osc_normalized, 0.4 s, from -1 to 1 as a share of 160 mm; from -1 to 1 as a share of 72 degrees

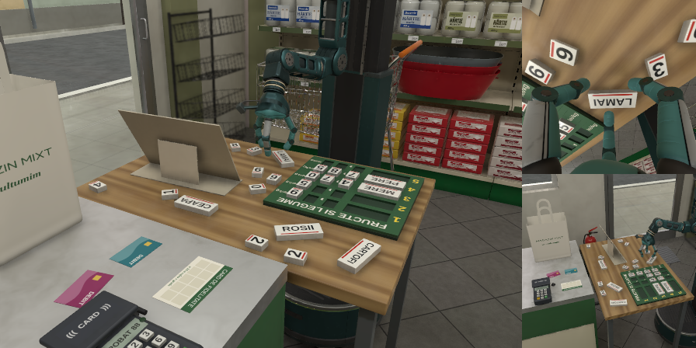R 399 24 53, 0 1 -100, -92 -40 -1, 67, tips 0 -41 153, 36 21 153, -37 21 153. Base. Camera 1302 751 500, -69 -59 -42, -65 76 0

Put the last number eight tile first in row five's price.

[-0.047, -0.655, -0.001, -0.005, 0.000, -0.272, 0.09, 0.000, 0.000, 0.000, 0.000, 0.000, 0.000, 0.000, 0.000, 0.000, 0.000, 0.000, 0.000]
